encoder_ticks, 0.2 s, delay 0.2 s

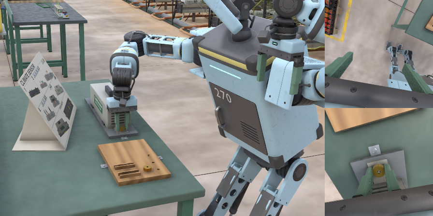R joints 110 66 -100 123 -98 80 159, 402 -302 35, 0 0 -100, 98 -18 0, 25. L joints 30 118 35 116 -44 110 -138, 282 367 402, 0 0 -100, 0 -100 0, 110. Torso joints 439. Base. Camera 1115 1163 754, -49 -79 -36, -86 51 4
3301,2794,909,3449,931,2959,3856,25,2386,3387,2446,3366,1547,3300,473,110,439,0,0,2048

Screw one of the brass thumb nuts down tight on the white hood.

3317,2793,886,3449,933,2948,3448,40,2385,3387,2445,3368,1546,3299,473,110,440,0,0,2048
